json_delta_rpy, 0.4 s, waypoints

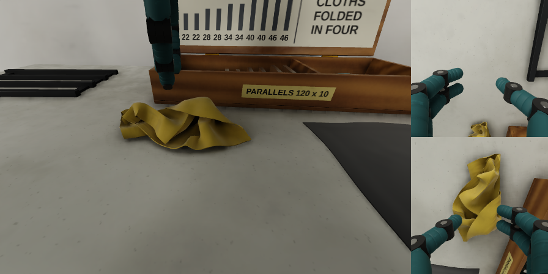R 423 78 99, 2 1 -100, 97 25 3, 46, tips 0 -33 146, 12 31 147, -12 31 147. L 405 404 146, 1 0 -100, 100 1 1, 44, tips 0 31 146, 12 -30 147, -12 -30 146. Base. Head 5 34. Camera 193 7 148, 83 7 -56, 9 -100 0

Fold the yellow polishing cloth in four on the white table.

{"right": {"position": {"x": -17.2, "y": -64.8, "z": -8.8}, "rotation": {"roll": 0.1, "pitch": 0.5, "yaw": -12.2}, "thumb": {"thumb_x": 0.0, "thumb_y": -0.8, "thumb_z": -0.3}, "index": {"index_x": 0.0, "index_y": 0.5, "index_z": 0.0}, "middle": {"middle_x": 0.0, "middle_y": 0.6, "middle_z": -0.2}}, "left": {"position": {"x": -0.1, "y": 0.1, "z": 0.1}, "thumb": {"thumb_x": 0.0, "thumb_y": 0.1, "thumb_z": 0.0}, "index": {"index_x": 0.0, "index_y": 0.3, "index_z": -0.1}, "middle": {"middle_x": 0.0, "middle_y": -0.2, "middle_z": 0.0}}, "base": {"forward": 0.0, "left": 0.1, "turn_left": 0.0}, "head": {"pan": -0.1, "tilt": -0.1}}
